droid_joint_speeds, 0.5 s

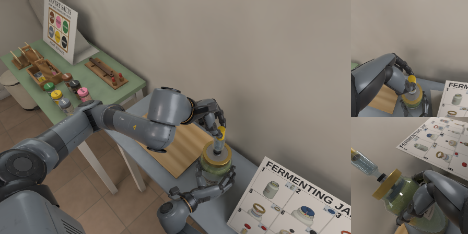R joints 63 24 -111 95 -24 -97 -146, 543 62 909, 81 59 -8, 59 -81 1, 96, tips 17 -13 122, 29 108 123, 6 106 124, -18 105 121. L joints 48 46 -36 131 37 -104 115, 553 75 1112, 24 -47 -85, -79 -60 11, 9, tips 17 -28 124, 25 -62 125, 6 -45 65, -13 -42 58. Torso joints 656. Base. Camera 244 -160 1630, 36 52 -77, 78 -62 -6

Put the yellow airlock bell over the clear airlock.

[0.00, 0.00, 0.00, 0.00, 0.00, 0.00, 0.00, 0.08, 0.000, 0.000, 0.000, 0.000, 0.000, 0.000, 0.000, 0.000, 0.000, 0.000, 0.000, 0.000, -0.05, 0.01, -0.03, 0.01, -0.05, 0.04, 0.01, 1.00, 0.000, 0.000, 0.000, 0.000, 0.000, 0.000, 0.000, 0.000, 0.000, 0.000, 0.000, 0.000, 0.000, 0.000, 0.000, 0.000]
